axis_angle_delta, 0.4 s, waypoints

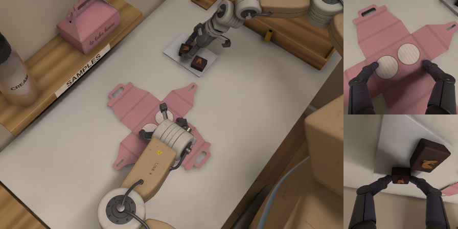R 611 -240 32, 45 22 -86, -44 90 0, 38, tips 0 -27 146, 0 27 146. L 487 26 16, 51 -28 -81, -48 -88 0, 102, tips 0 59 146, 0 -59 146. Base. Camera 185 349 1003, 28 -34 -90, -75 -66 2

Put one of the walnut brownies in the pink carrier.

right position: 0.0 0.0 -0.1; gripper: 2.3; thumb: 0.0 0.2 -0.1; index: 0.0 -0.3 -0.1
left position: -2.6 0.0 -0.2; rotation: 0.37 0.60 -0.71 1.0; gripper: 9.8; thumb: 0.0 0.0 0.1; index: 0.0 0.4 0.1
base: 0.0 0.0 0.0
